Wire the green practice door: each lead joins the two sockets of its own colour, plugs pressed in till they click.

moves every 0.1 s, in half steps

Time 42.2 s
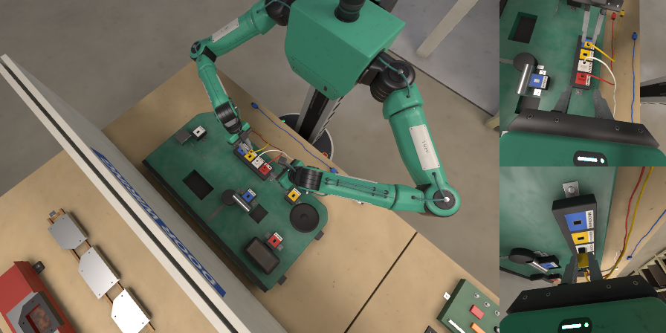C571 R503750358540583461567502574021e452718467 L533736330459581542569498572042e646680288

R466484506506476523500
R453488507507464533500
R445494507508458540500
R439502507510454544500
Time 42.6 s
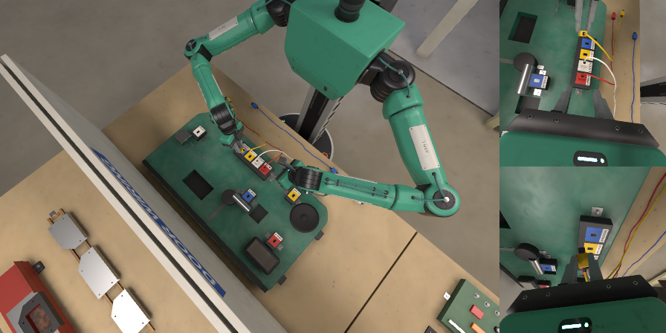C571 R492749359527593475543511589021e448710461 L533736330459581542569498572042e646680288

R435508508511452548500
R432514508510450550500
R432518508510450550500
R433524510511450548500
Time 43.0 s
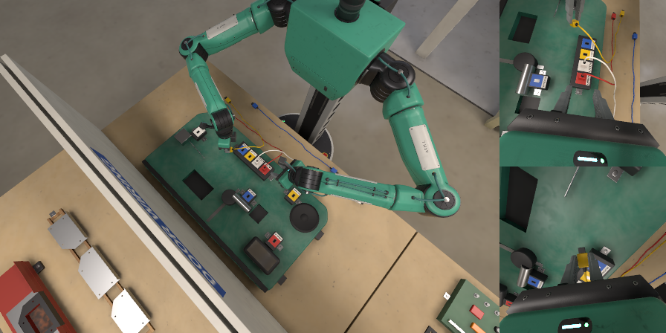C571 R478752360498599488503512599021e445702454 L533736330459581542570498572042e646680288

R436528510510452547500
R442534510510454544500
R449538508508458540500
R460540505506468531500e500492492
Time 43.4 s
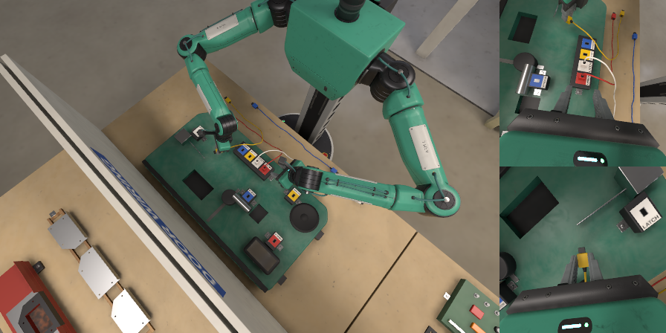C571 R466760362471595491469500595021e444698452 L533736330459581542570498572042e646679288

R473540504503476523500
R486534503501486513500
R494528503
R499518501
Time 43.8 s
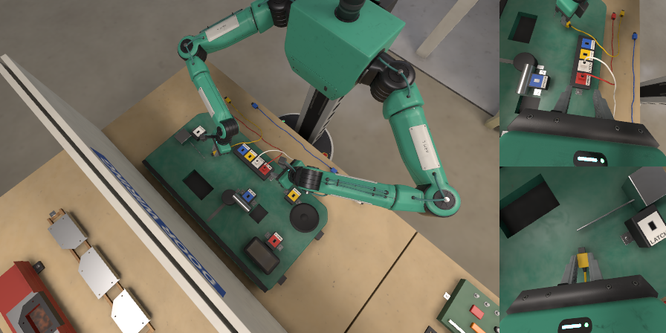C571 R462768362464593489461495592021e445698451 L533736330459581542569498572042e646679288

R501510501500500500521
R501504501
hold
hold
hold
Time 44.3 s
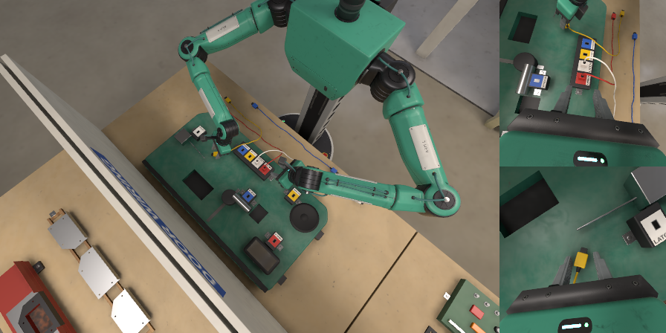C571 R463769362464593490461495592042e445699451 L533736330459581542570498572042e646679288

R501496504499500501500
R504494504497500503500
R510488507496500507500
R518482510493500513500
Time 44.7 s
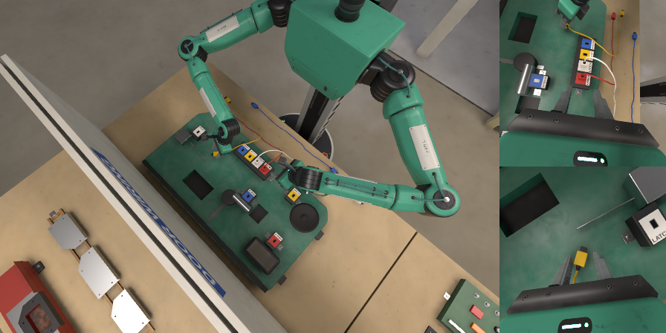C571 R463768363461591488461496592042e445699452 L533736330459581542570498572042e646679288

R528472514487500521500
R537464517484500527500
R538460519483500528500
R534464517484498524500
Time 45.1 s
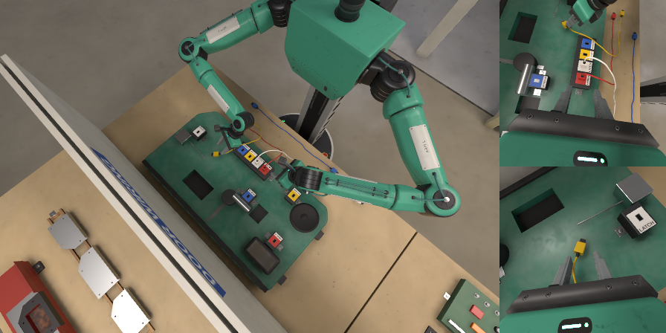C571 R470761366446581479462499592042e445700450 L533736330459581542570498572042e646679288

R524474513490500518500e501492482
R514484509493500513500e500484477
R507492504
hold
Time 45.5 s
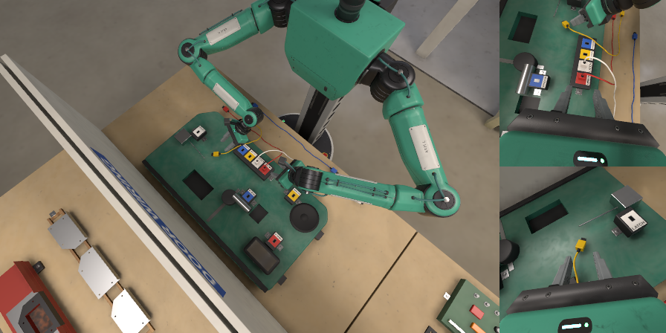C571 R474757367438574474461500592042e445698447 L533736330459581542570498572042e646680288

hold
hold
R493500499501506496492e497484492
R484502496501516490500e494474489
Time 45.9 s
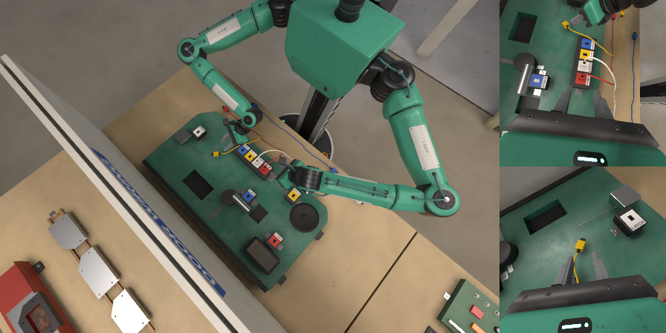C571 R473757367439576476464501593034e445697447 L533736330459581542569498572042e646680288

R473502490503526480500e497482492
R465504487503536472500e500498500
R462506484503540469500
R463510486502540470500
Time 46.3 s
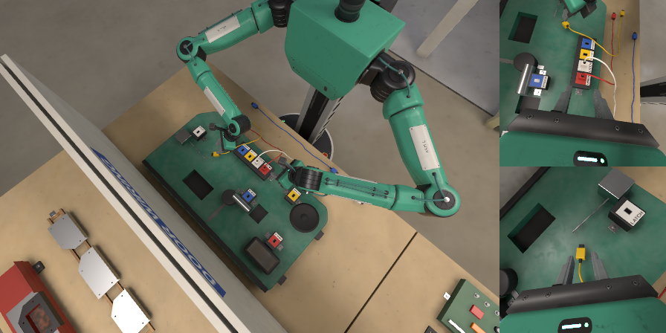C571 R466759363452587492490503599034e445695446 L533736330459581542569498572042e646679288

R473516487502532476500
R486524491501522484500
R499532496501510493500
R504536499500504497500
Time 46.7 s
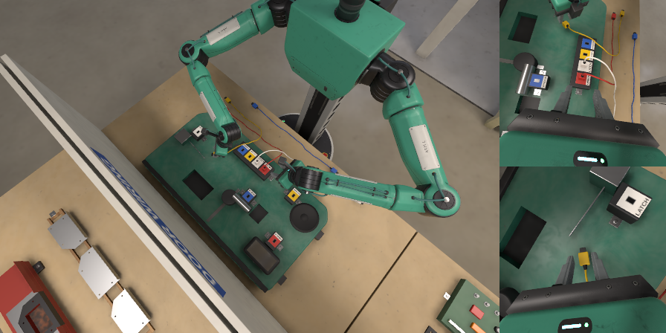C571 R463765361460592500505502600034e446699445 L533736330459581542570498572042e646679288

R507530501
R506518503
R503506503
R500502503500500500466
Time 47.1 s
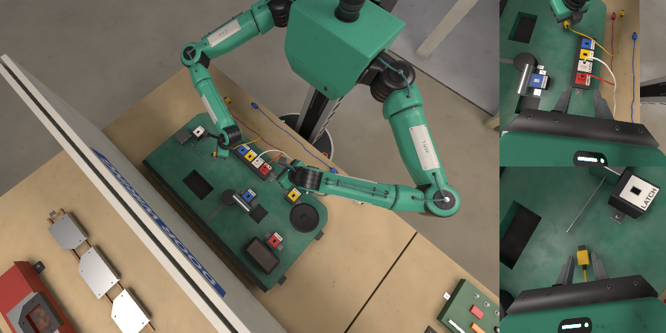C571 R464769361461592500505503600034e448701445 L533736330459581542570498572042e646679288

hold
hold
hold
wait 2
R503484503
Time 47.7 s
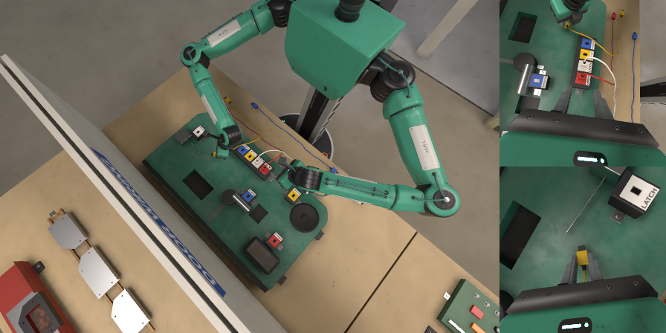C571 R464769361461592500505502600021e448701445 L533736330459581542570498572042e646679288

R504468501499500499500
R511444500496504490500
R523424500493510482500e486472511
R537412500486518469500
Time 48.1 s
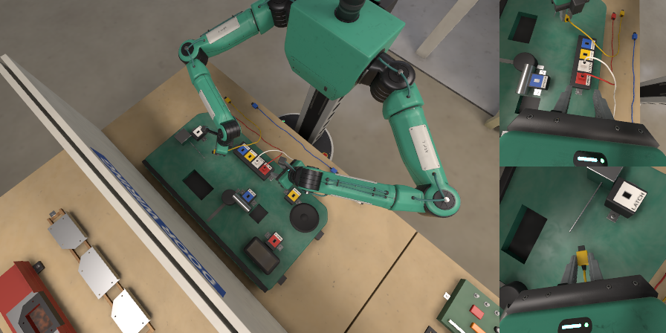C571 R466758361467594498509505599021e446698446 L533736330459581542570498572042e646679288

R550412499483524458500
R558424496480526449500
R565440495479528445500
R569460496478530441500
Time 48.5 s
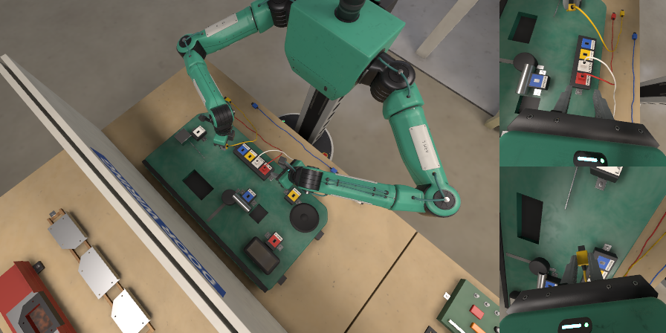C571 R478742360500599487530513594021e444698453 L533736330459581542570498572042e646679288

R571472497476530442500
R571486497478530443500
R569498496478530443500
R566514496478528446500
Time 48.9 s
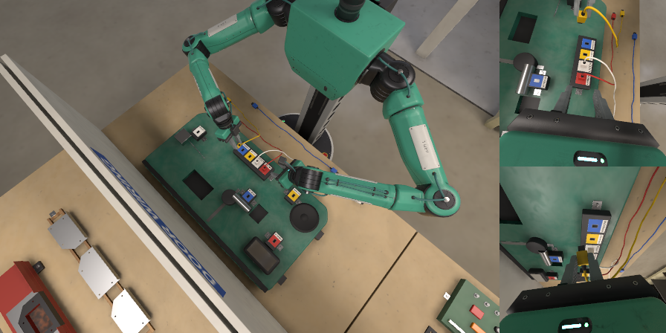C571 R493738358535587466556510583021e447709464 L533736330459581542570498572042e646679288

R559526497479526450500
R548534497485520462500e527552547
R534536500490514473500
R520528500494506486500
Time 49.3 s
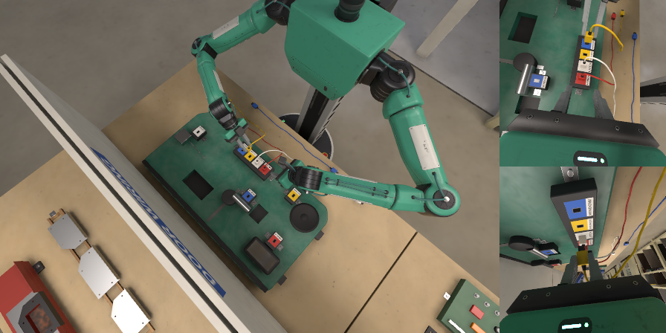C571 R503745358552570450569501572021e453720474 L533736330459581542570498572042e646680288

R510520501497502494500
hold
hold
hold
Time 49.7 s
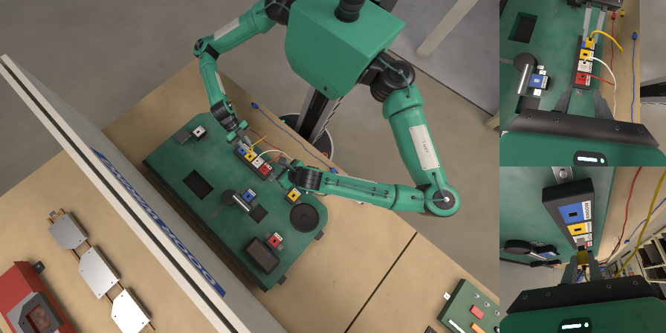C571 R504748357553568449570500572021e454722476 L533736330459581542570498572042e646680288

R501508501
R500518500
R500528500497500500500
R500534500
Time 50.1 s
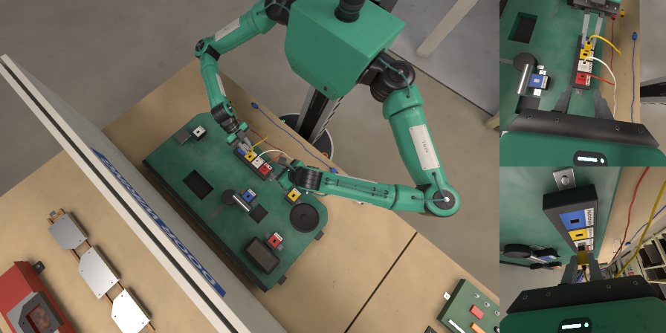C571 R504753357553567448570500572021e455724476 L533736330459581542570498572042e646680288

R499534501
R499528501
R501522501
R501518501
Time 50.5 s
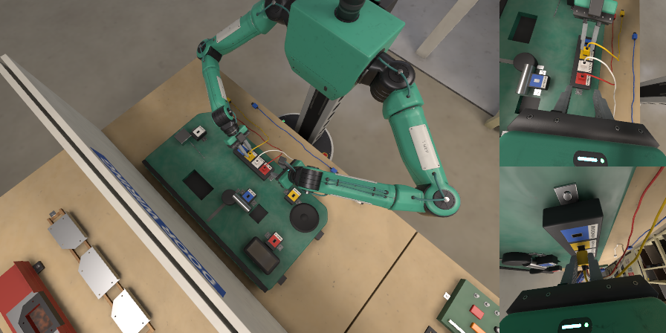C571 R504758357553567448570501572021e457726477 L533736330459581542570498572042e646680288

R500514503
R501514501
hold
hold
R501512501503500503500
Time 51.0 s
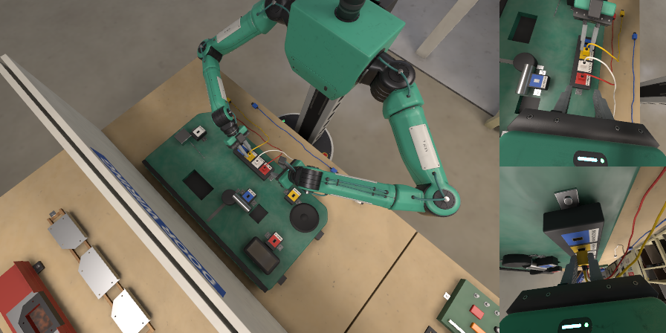C571 R504760357553567448570501572021e457727477 L533736330459581542570498572042e646680288

R501520501
R501528501504500504500
R501536501
R501534501
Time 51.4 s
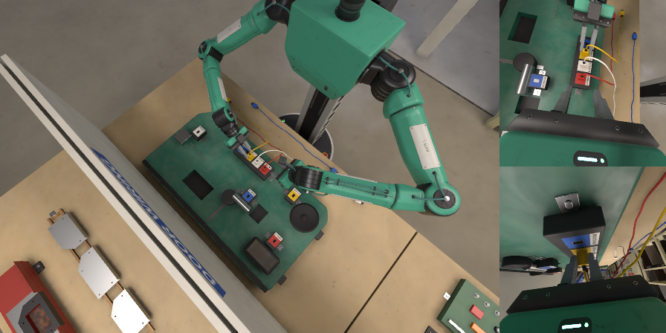C571 R504761357553567447570501572021e458727477 L534736330459581542570498572042e646680288

hold
R501522501
R501514501
R501504501503500503500
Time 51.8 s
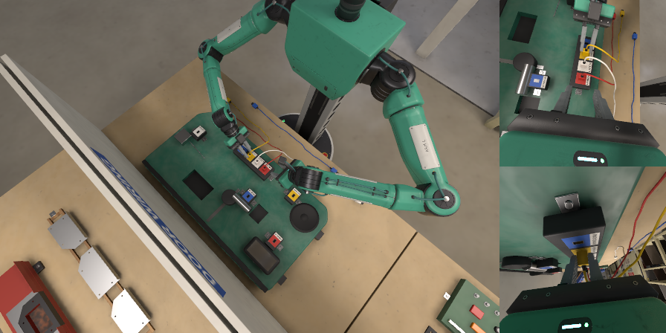C571 R504761357553567448570501572021e458727477 L533736330459581542570498572042e645680288

R501496501
R501494501
R501494501500500500500
hold
hold
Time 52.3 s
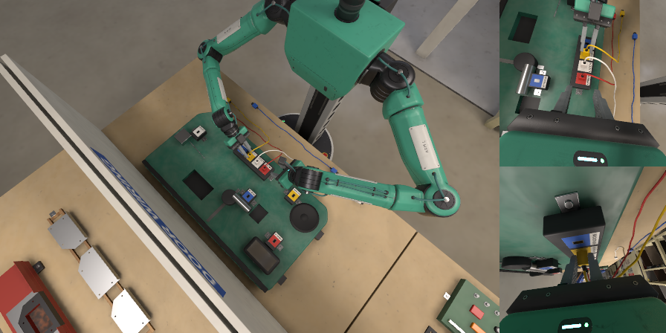C571 R504761357553567448570501572021e458727477 L533736330459581542569498572042e646680288

hold
R501494501500500500521
R501496501
hold
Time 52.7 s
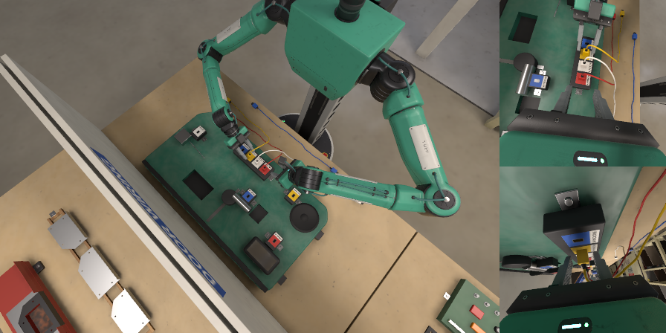C571 R504761357553567448570501572042e457727477 L533736330459581542570498572042e646679288

hold
hold
R499498504
R496494507 L499498501497500500500
R487482516 L490496499493500504500
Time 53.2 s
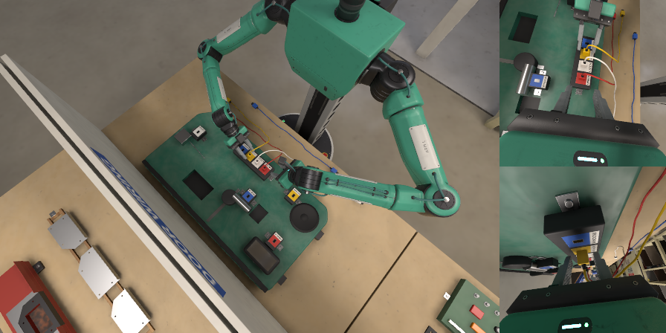C571 R503760357553567448570501572042e457727477 L533736330459581541569498572042e645679288

R476468527 L476492493487500510500
R463450537 L448486484476500518500
R456436546 L422478478465502530500
R453430552494494503500 L398466483456504541500e445496490
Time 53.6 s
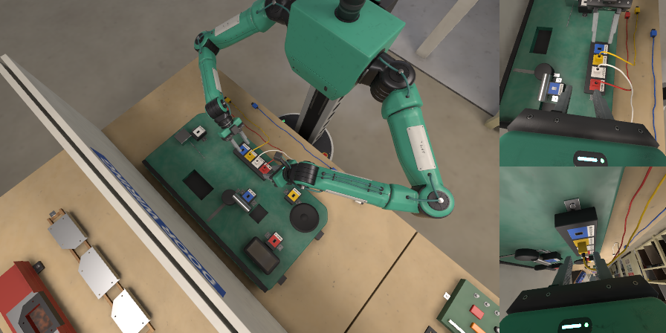C571 R496751365552567448570501572042e453720485 L523733327449581528569519570042e640680287

R455432556489486508500 L385454492450508549500e438504491
R463446562482474518500 L384444514452516554500
R471464568474464525500 L388440535456522558500
R477480573469454531500 L401436559459528558500
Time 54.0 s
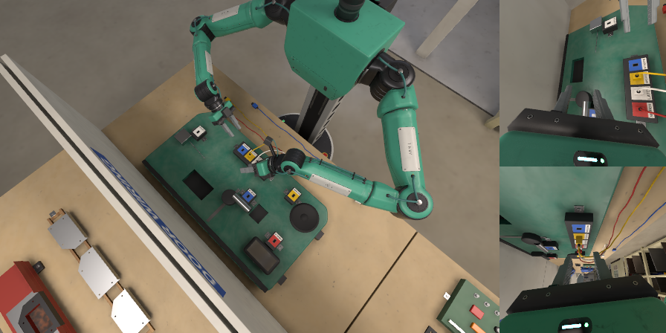C571 R488739378553568449555519581042e451711498 L498723329422562511559565548042e626683286

R480492582466450534500 L415436582462534558500
R478498592462446535500 L430442603464540555500
R478504600460446537500 L444450617466542551500
R480506605462446538500 L463462627467544547500
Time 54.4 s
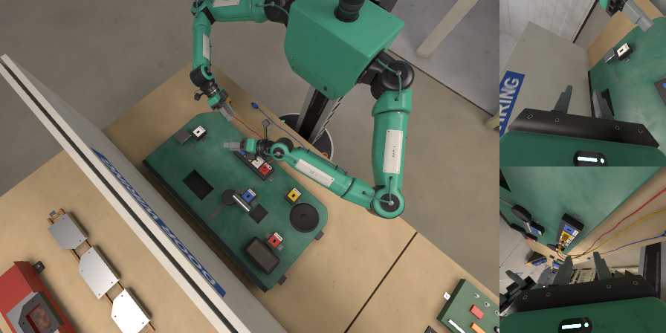C571 R483739397554569451512551585042e454701517 L482711349408532523536592514042e612694290

R478508606462446538500 L480474633467548544500
R478510606463446537500 L495490637467550538500
R478512606463446537500 L505504639466548534500
R478514606462446538500 L516520639465548532500
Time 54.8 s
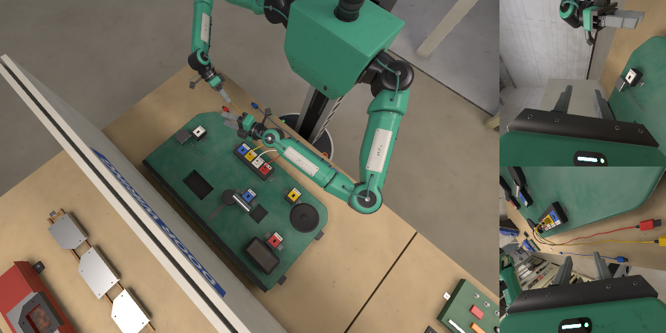C571 R478741420553571453465568564042e460681536 L480709379415515550506598482042e599698294

R477514607462446538500 L525536636463550528500
R480514607463446537500 L531550627460548525500
R480514607463446537500 L533560619459544524500
R480518607462446538500e534412520 L533574610457540522500
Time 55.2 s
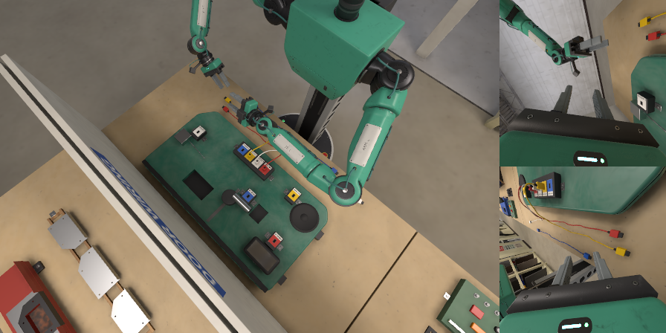C571 R474745443551573454428565523042e466654544 L485719407434517573476588458042e583695299

R478518609460444539500 L532584603453538521500
R481518606460444539500 L526594595449536522500
R481520603462444538500 L518604584446530522500
R483522596462444538500 L510610572443524525500
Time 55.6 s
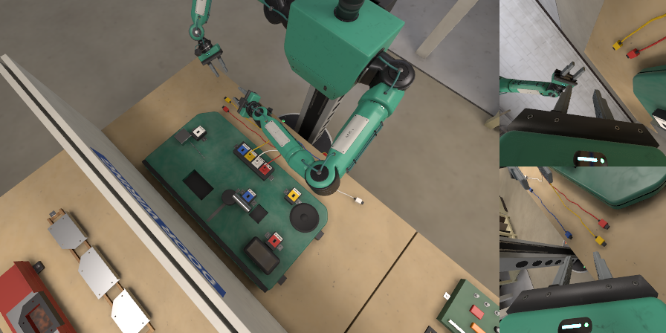C571 R469749466548574453412541475042e475641548 L491739427450535579449562440042e563688309

R484520589462446538500 L500608562442520527500
R487520578466450534500 L487600549443512528500
R490520564470458530500 L479590538448506529500
R494516542479470521500 L477574528457502525500
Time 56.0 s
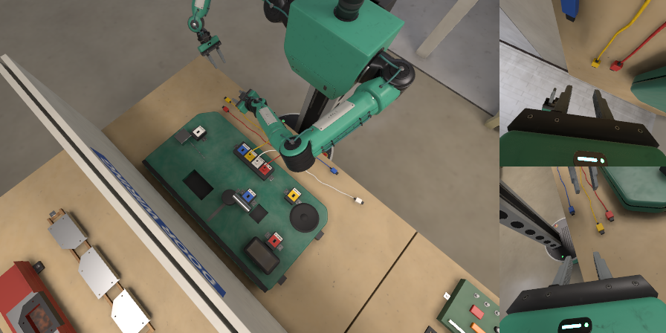C571 R466754483546574451422508438042e480640552 L488762439448554566433522429042e543681329

R498508524489480514500 L479554518467498521500e457502568
R501502510496490507500 L484534510477498514500e479514541
L491518506487498507500e489514525
L499506501494498503500e496506510
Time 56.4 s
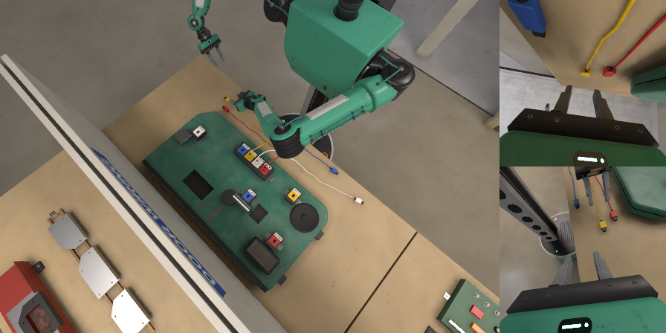C571 R465756486546574451428500431042e481640552 L484770441441558555432501427042e538683339

L503500503499500501500e497502506
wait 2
R503498500 L503498500
hold
L504498499
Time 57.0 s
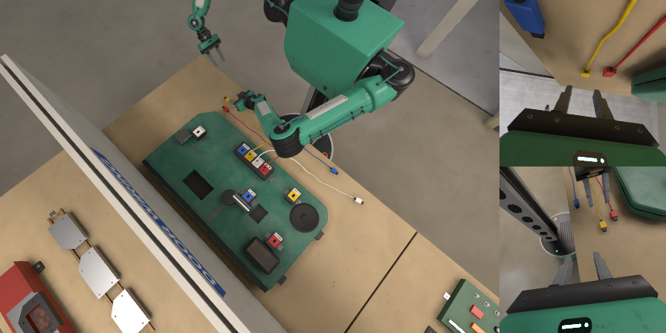C571 R465756486546574452427500431042e481640552 L484771442440559555432500427042e538684339

R504498499
L504498499
R504498499
hold
hold
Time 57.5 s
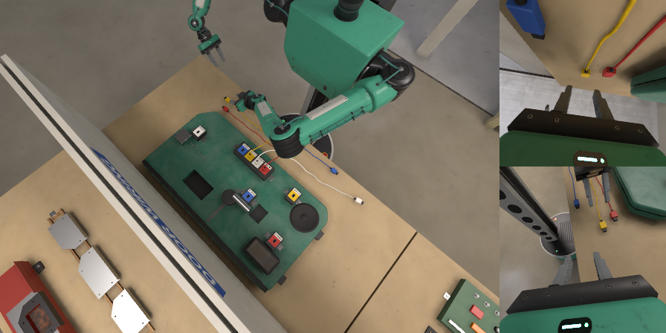C571 R465756486546574452427500431042e481640552 L484771441440559555432500427042e538684339

L496502504500500500492
L487508510e500520508
L479516518500498500500e500536517
L470522521e500546523
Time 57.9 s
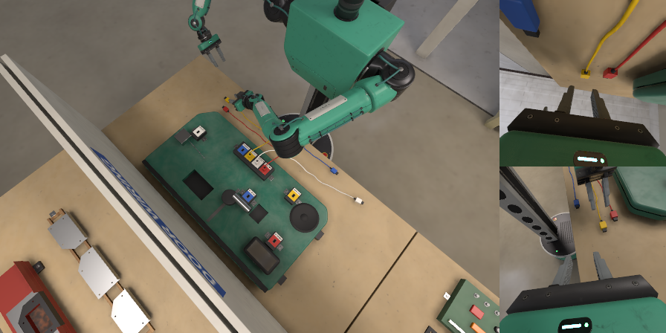C571 R465756486546574452427500431042e480640552 L481773443440559555433500426034e538688341

L470528524500498500500e500550528
L474532520500498500500e504556527
L483532514e511556517
L491532508e516552510
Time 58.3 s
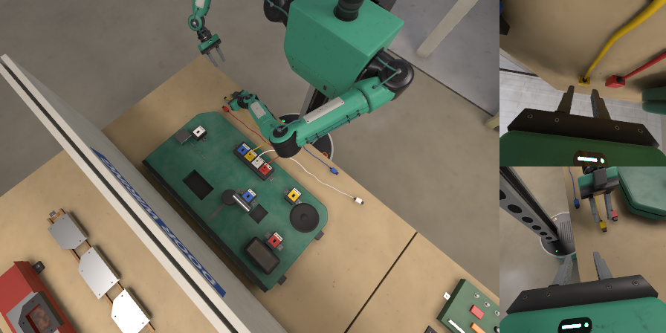C571 R465756486546574452427500431042e480640552 L475780448440559554433500425034e539699345

L497524503e513538507
L500516500e510528504
L501506501e504516504
L501500501e500506506
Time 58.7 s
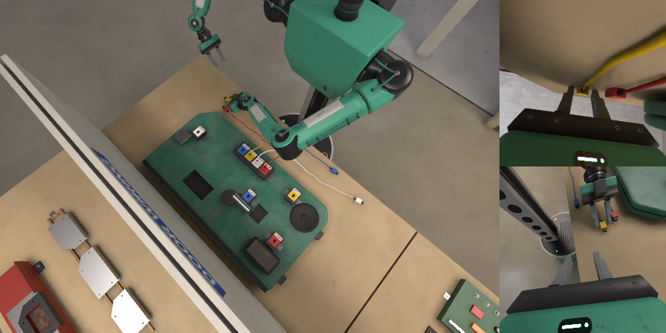C571 R465756486546574452427500431042e481641552 L475784449440559554433500425034e542705346

Le499500504
hold
L503498500500500500466
hold
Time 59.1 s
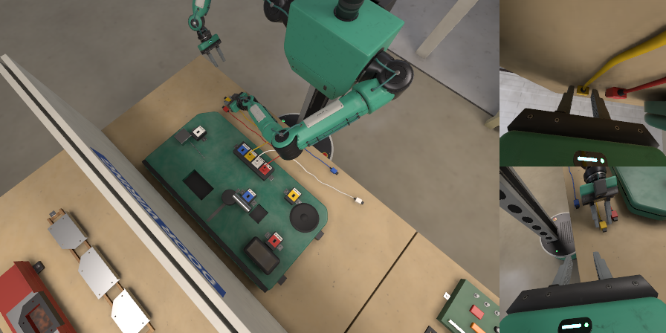C571 R465756486546574452427500431042e480640552 L475784449440559554433500425028e542705346

hold
hold
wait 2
L504486496e503500494
L507472493501498501500e507498484
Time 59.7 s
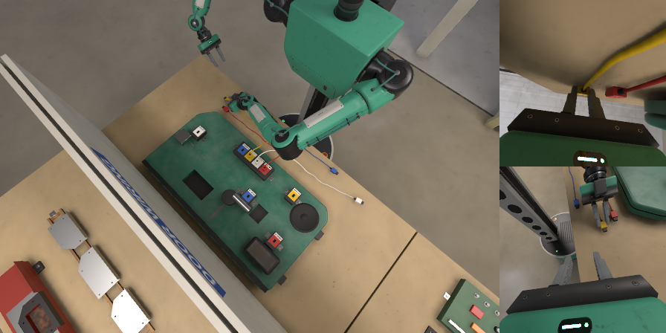C571 R465756486546574452427500431042e480640552 L475783449440559554433500425021e542705345

L513450482504494499500e506480472
R504498499 L520432472509488492500e506462458
R510492493503498497500 L528418455516478485500e517458441
R520482483504496493500 L537414441523470480500e533466428
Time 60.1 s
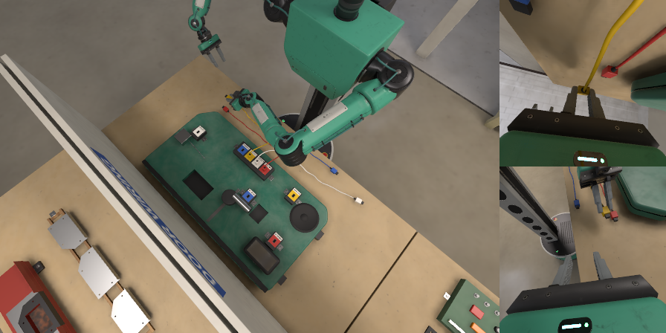C571 R466755486547574452428501431042e480640552 L478770442438559552441509420021e545699335

R540470463510494487500 L544420425528464477500
R558464445516490482500 L550430417531460475500
R575462428521486479500 L553438411533456470500
R584466417524484479500 L554444410533456470500
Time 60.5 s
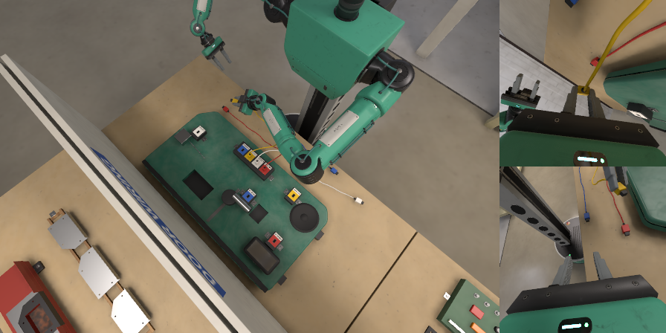C571 R477749474559572464434518427042e477641550 L488754425436561546471537412021e558696317

R587474411524484485500 L557450407533456470500
R588484410524484490500 L557456404533456470500
R588492407521486496500 L558462403534454472500
R584498406517488500500 L560466401535454470500
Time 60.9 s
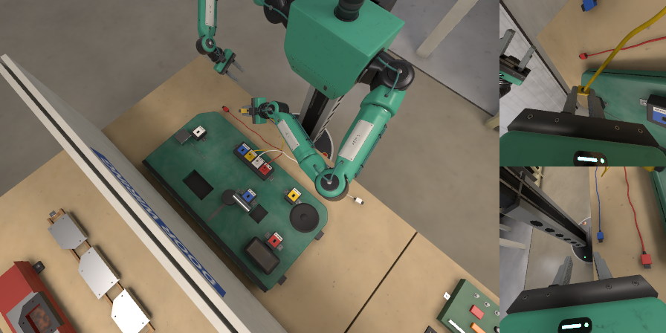C571 R495745455568572484445536424042e466660544 L500745404435565540511560420021e578695301

R584502403516488504500 L561470397534454469500
R584508400514490509500e452670401 L563472396534454469500
R582512398511492511500e459660380 L564476394534454469500
R584516397507494513500e471646363 L563478393534454469500
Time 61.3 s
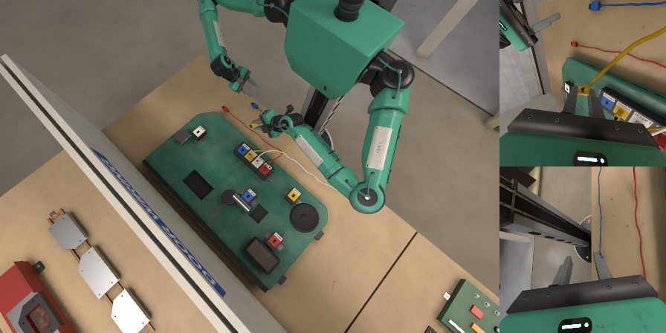C571 R512747433565576497449541424042e456695525 L513739382438570535549569448021e604690290

R585520398503496514500e486630353 L563480393534454469500
R587520400499496516500e499614346 L564484394534454469500
R587522400494498514500e513598346 L564488397534454469500
R588524399493502513500 L563492396535454470500
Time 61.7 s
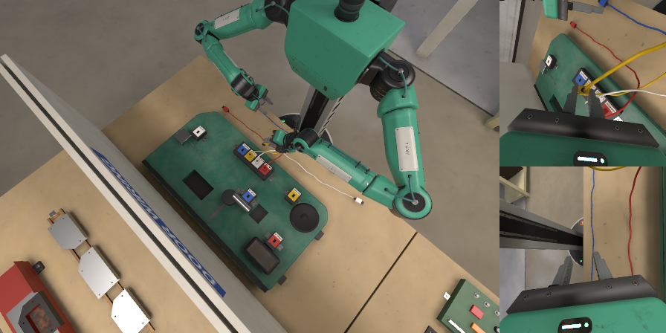C571 R530752411557582499447536423042e455721492 L526735359443576533577563487021e630681286

R589524403490504513500 L563496396537454469500
R591524404489506514500 L563500396535454468500
R592524408486506511500 L563504398534454466500
R592524411483506508500 L561510400535454468500
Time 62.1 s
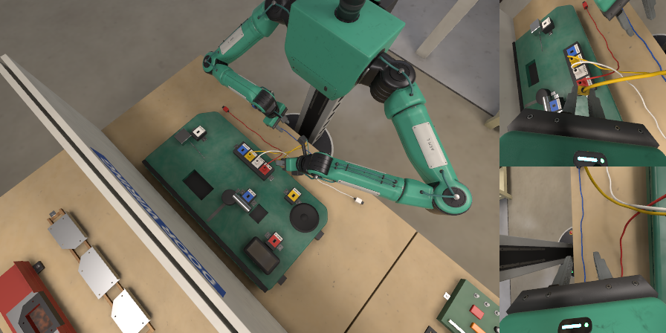C571 R549757389549587491441525423042e465735463 L539735336450580535586540531021e653675289

R597522416483508506500 L557518404534454469500
R599522418482510504500 L554526410533456470500
R602520421479512501500 L547534420527462473500e528496511
R605520427477512500500 L540542432521470479500e516498507
